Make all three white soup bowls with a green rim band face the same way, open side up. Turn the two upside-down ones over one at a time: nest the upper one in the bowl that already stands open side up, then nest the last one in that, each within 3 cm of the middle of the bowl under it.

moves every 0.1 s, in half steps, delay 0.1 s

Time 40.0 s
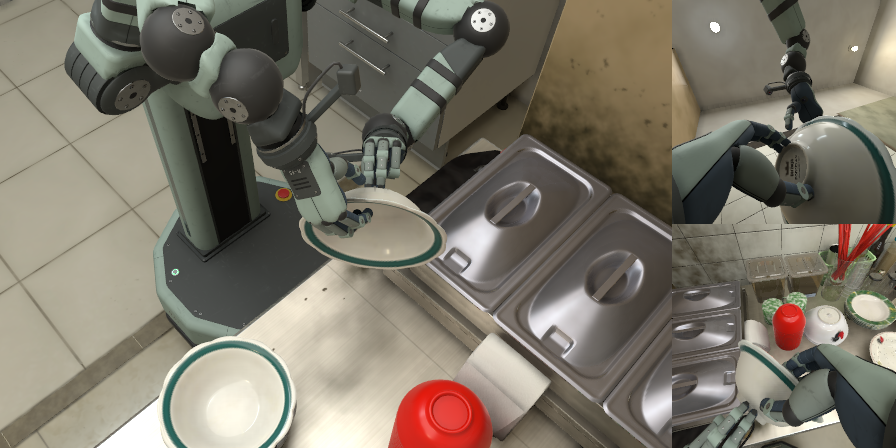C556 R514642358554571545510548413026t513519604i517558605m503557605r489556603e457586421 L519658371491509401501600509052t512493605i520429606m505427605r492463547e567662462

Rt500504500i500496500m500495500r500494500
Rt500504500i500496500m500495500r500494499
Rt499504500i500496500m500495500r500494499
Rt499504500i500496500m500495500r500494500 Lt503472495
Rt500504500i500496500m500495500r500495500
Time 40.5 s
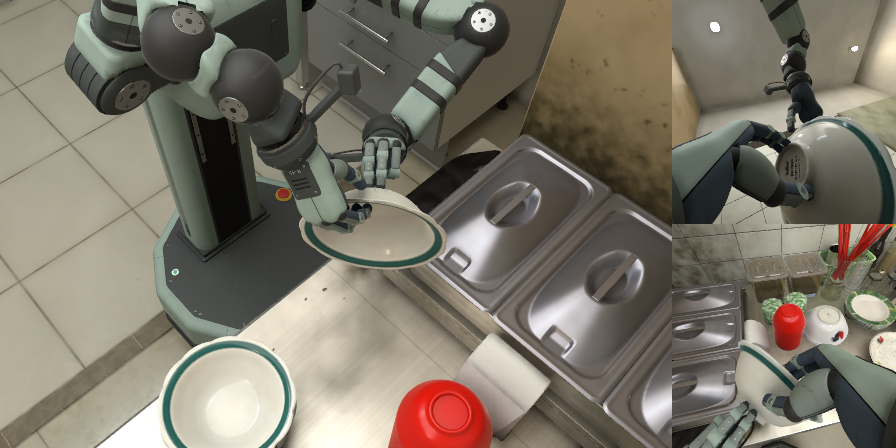C556 R514642358554571545510548413013t513524604i517552605m503549605r489547602e457586421 L519658371491509401501600509052t512493605i520429606m505427605r492463547e567662462

Rt500504500i500495500m500495500r500496500
Rt500504500i500495500m500495500
Rt500504500i500495500
Rt500505500i500495500
Rt500505499i500497499m500498499r500498500
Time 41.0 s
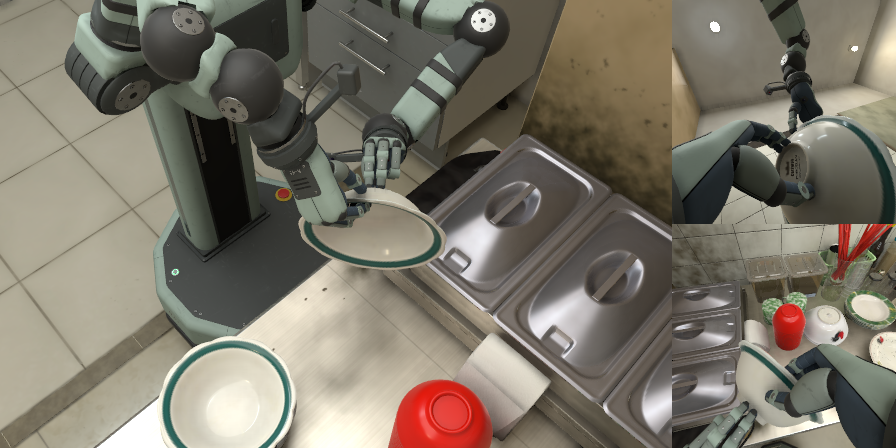C556 R514642358554571545510548413003t513529604i517546605m503543606r489542602e457586421 L519658371491509401501600509052t513493605i520429606m505427605r492463547e567662462

Rt502516494i500491496m501495497r500496500
R499502504t503526487i499485492m501492495
Rt504528485i499485492m501492495r502494497
Rt503528485i498484492m501491495r502493497
Rt503527486 Lt500479497i499509499m500510498
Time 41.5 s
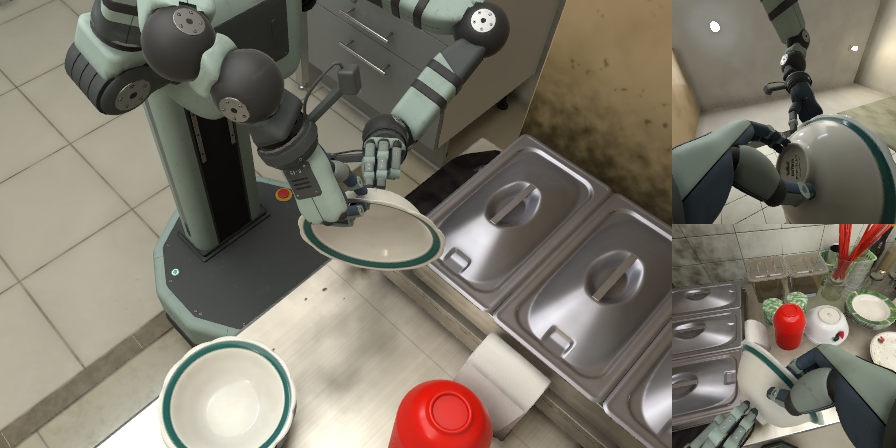C556 R514642358554571546510548413000t513533604i516543605m504541605r489540602e457586421 L519658370491509401501600509052t514493605i520429606m505428605r492463547e567662462

Rr501495497 Lt499493500i500503500m500503500
Rm502492496r501495497 Lt499500500i500499500m500499500
Lt499500500
Lt499500500i500498500m500498500
Lm500498500
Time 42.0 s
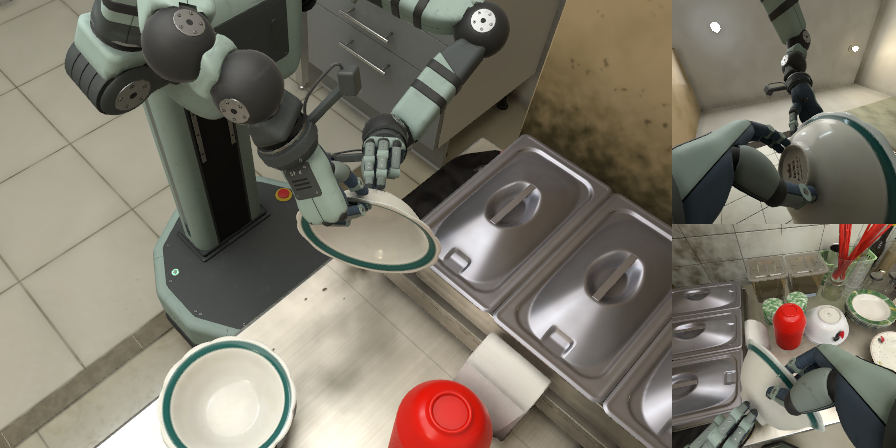C556 R514642358554571546510548413000t514533604i519544605m502539604r489538602e457586421 L519658371491508401501600508056t515497605i520429606m505427605r492463547e567662462

Lt499501500i500496500m500496500
Lt499505500i500493500m500493500r500501502
Rt501527486i497483491r501498499 Lt499507500i500492500m500493500r500501504
Lt499505500r500501505
Lr500501505
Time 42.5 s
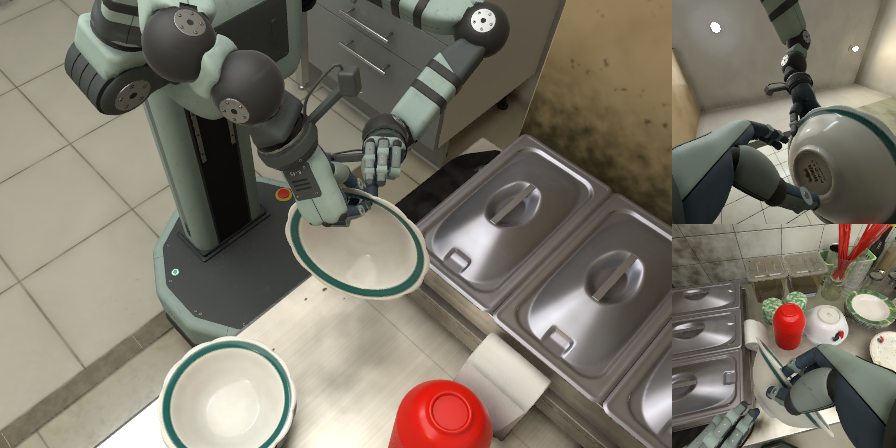C556 R514642358554571545510548413000t514533604i519544605m502539604r490536601e458586421 L519658371491508401501600508068t513502605i520421606m505420605r492464548e567662462

Lr500501504
R496498501 L498500506r500501503
R488504492494496500500e499502483 L500498523502500501500r500501502e510506517
R479510486487494502500e496500484 L501494540504500499500t500499500e519506537
R471516479480490505500e504502487 L503488547513500499500e524484548
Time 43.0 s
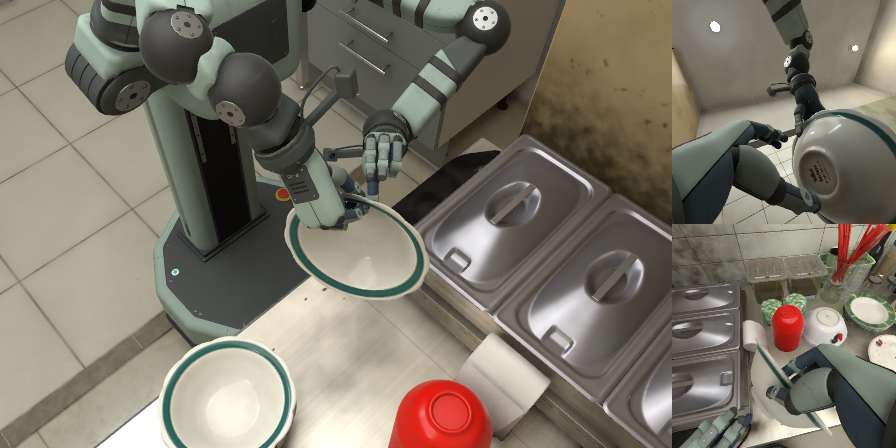C556 R512643356553573544511545412000t514533604i519544605m502539604r490537601e457586421 L519658373491510401501600510072t513504605i520419606m505418605r492466555e568662464

R466520474476488505500e507504490 L504482545521500498500r500500501
R461526470472488504500e501502490 L505478539528500498500e524422555
R455528468467486505500t500526486i498482491m502493496e495498490 L507476535530500498500e519408557
R452528472465484505500e503500490 L506478531528500498500
R451528474464484502500e503502488 L504482528524500496500
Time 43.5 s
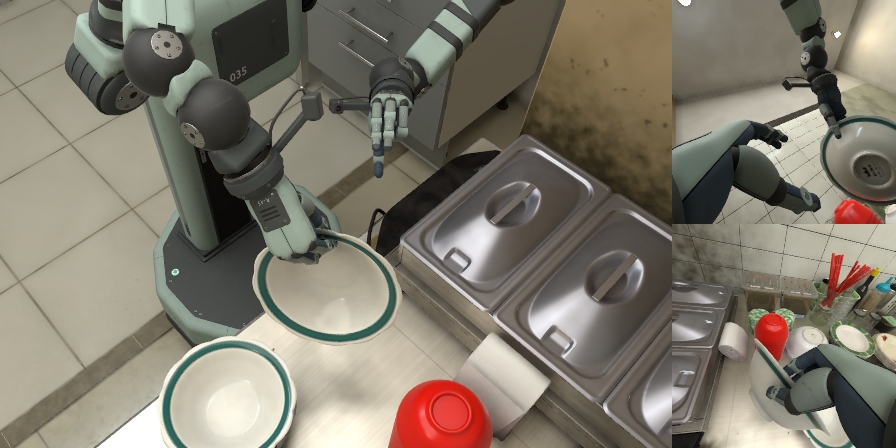C556 R502650348544585530521522405000t514533604i517544605m503539604r490537601e455585422 L522653384491532406503595532071t513503605i520419606m505418605r492466556e574648479

R453530476464486502500e496500484 L504486522520500497500
R454530479464486502500e497500480 L504490516513500499500
R454530480465486500500t499526486i500481490m500493496r500500501 L499496510506500500500
R453530482465486500500
R454530487465486498500 L498502501
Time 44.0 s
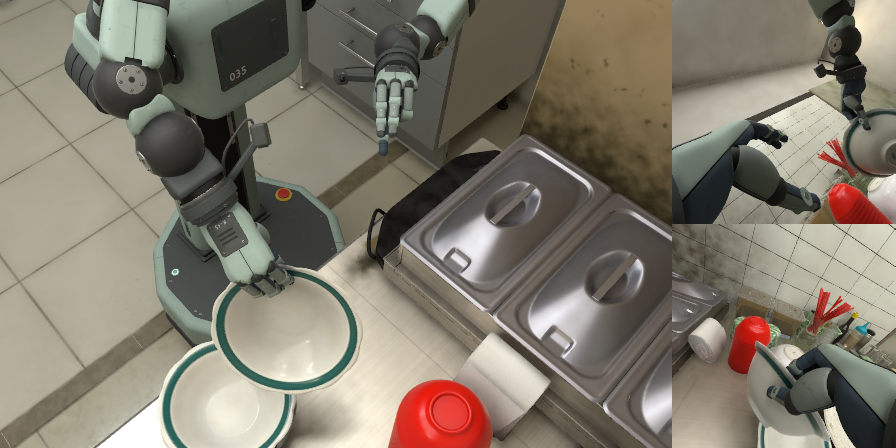C556 R490659341541591506534491406000t514534603i517544605m503539604r490537602e453584421 L523650388492544410504590543071t513503605i520419606m505418605r492466556e574634490

R455530489464486496500m502492496r500498499e495506446
R455530491464486494500e482508430
R455532491464486494500e471512413
R454532493464486494500m500493496e458518394
R454532495465486492500e423528378
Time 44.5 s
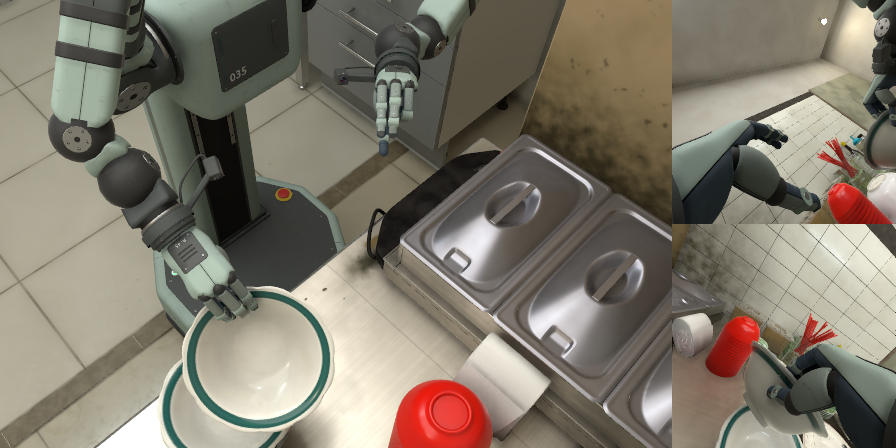C556 R479668337546587481544460420000t514533603i517544605m504540605r489537602e446585406 L523650388492544410504590544071t513503605i520419606m505418605r492466556e574634491

R453532497465486490500e384546369
R452532499466486488500t499525487m502492495
R454530501466486488500e349596394
R456530502468486489500e353610427
R462526504470488487500m499494496e376608454 L499500504
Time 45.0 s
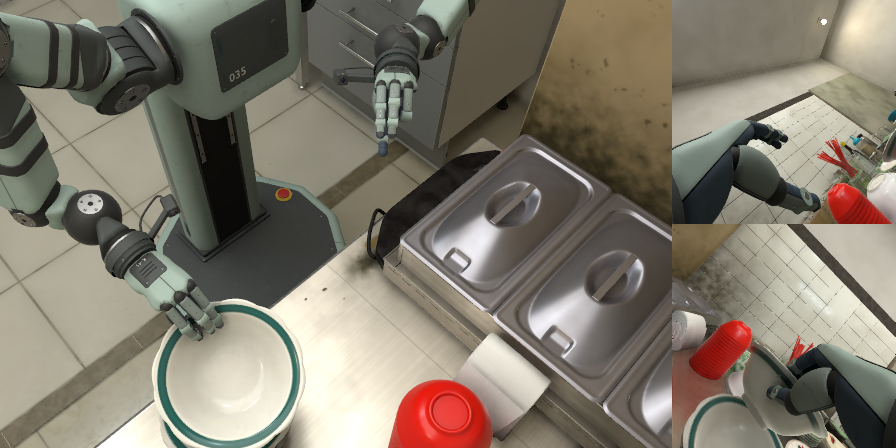C556 R467677335557573462547433442000t514533604i517544605m505539605r489537602e412599375 L523650388492544410504590544071t513503605i520419606m505418605r492466556e574634491

R470522504474490488500e405596475
R476518505480492490500e435576488
R482512505486494492500e459556492
R490506505491496495500t498526486m502493495e478534496
hold
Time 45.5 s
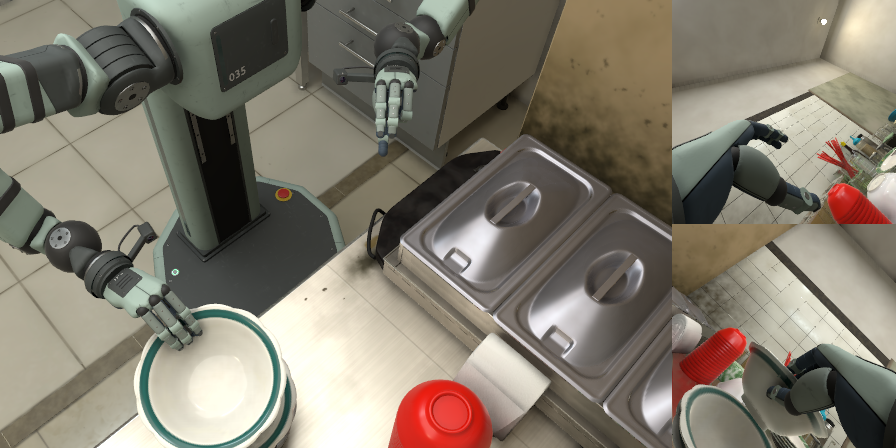C556 R461682334566560455544420459000t514533604i517544605m502539605r489537602e387621370 L523650388492544410504590544071t513503605i520419606m505418605r492466556e574634491

hold
Rm501493496
hold
Rt497526487m500494497
R499496504 L499502504
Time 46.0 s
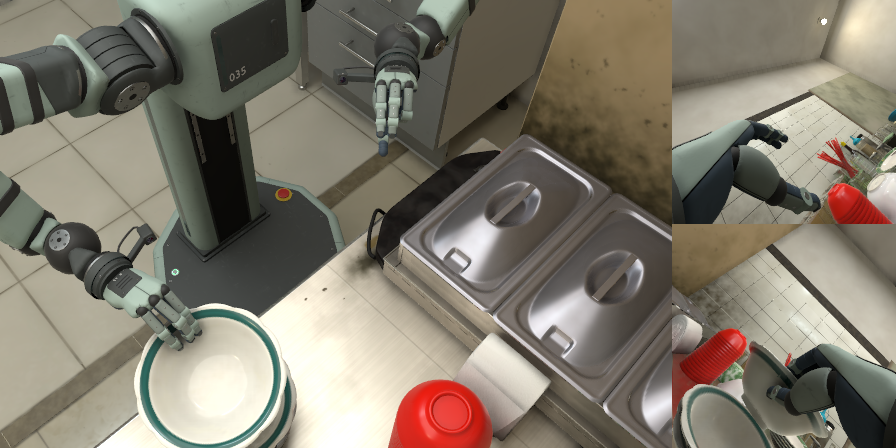C556 R460682335566559454544420460000t514533604i517544605m505540605r489537602e386623370 L523650388492544410504590544071t513503605i520419606m505418605r492466556e574634491

R498494506
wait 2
L499502504
hold
R499508502498498499500
R499526502495492503500
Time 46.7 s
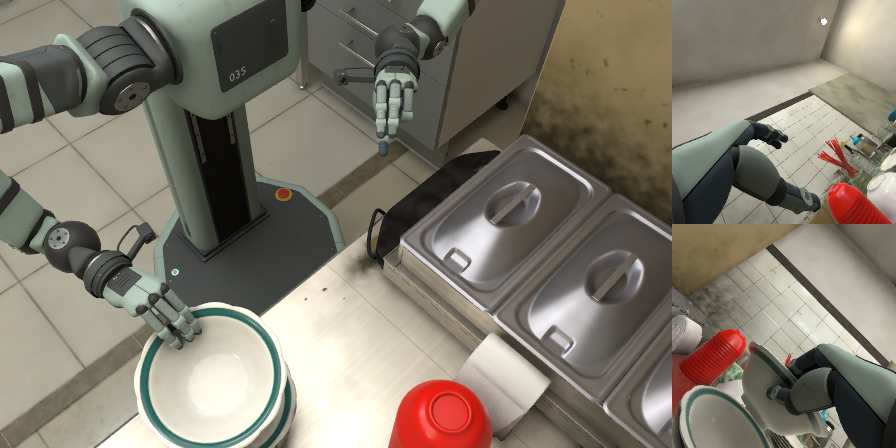C556 R461681335566559454544420460000t514533604i517544605m505540605r489537602e387622370 L523651388492544410504590544071t513503605i520419606m505418605r492466556e574634491

R498538499492488506500
R498544499491488508500
R500544500494490507500 L499500504
R499540502495492505500
R499534504495494503500
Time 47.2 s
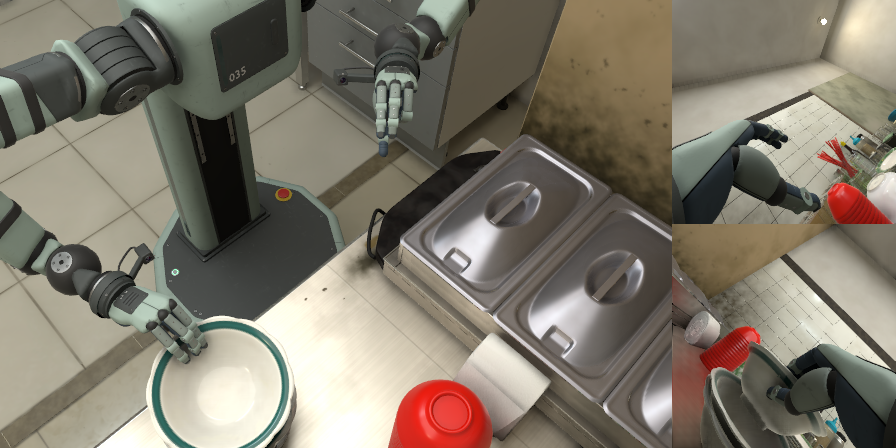C556 R461691334567561457551421467000t514533604i517544605m505540605r489537602e384630367 L523651388492544410504590544071t513503605i520419606m505418605r492466556e574634491

R498528506
R496520505
R497516503t497526486r502497498
R499510504
hold
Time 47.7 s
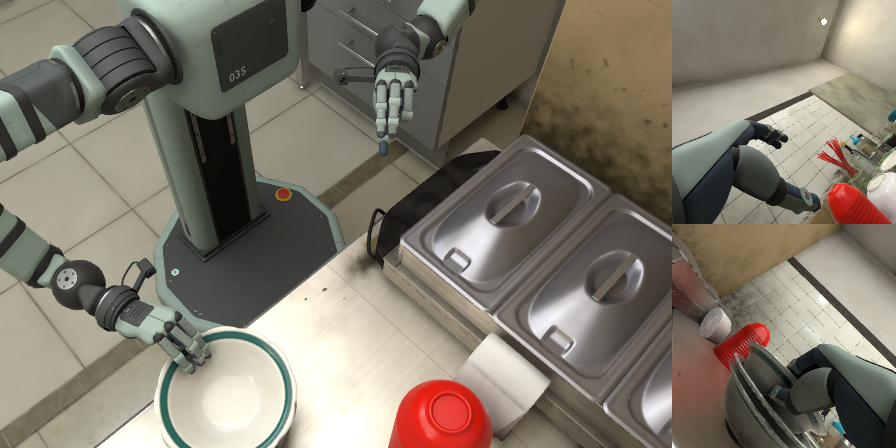C556 R461700334567561458554421471000t514533604i517544605m505540605r489537602e381638367 L523650388492544410504590544071t513503605i520419606m505418605r492466556e574634491

hold
hold
R499496502t497513495i500490496m499496498r500499499
R501492502t500499500i500499500m500499500r499500500
R503492503i500501500m500501500r500501500
R503492503
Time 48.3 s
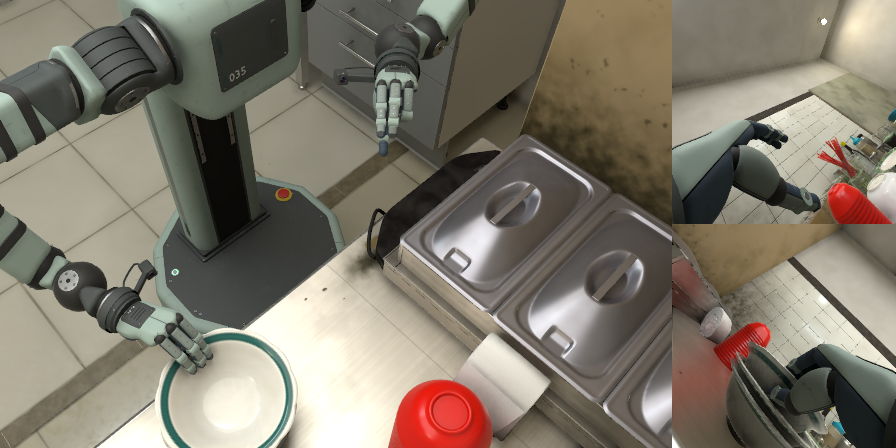C556 R461700334567561458554421471000t514532604i517544605m504540605r490538602e381639367 L523650388492544410504590544071t513503605i520419606m505418605r492466556e574634491

R501492502t500501499i500501499m500502499r501502500
R498494506i500501500m501502500
R495496509t499498499i499506500m501506500r500506500
R492496512t499493499i500509500m500510500r500512500
R491498518t498488500i500511500m499516502r499517501
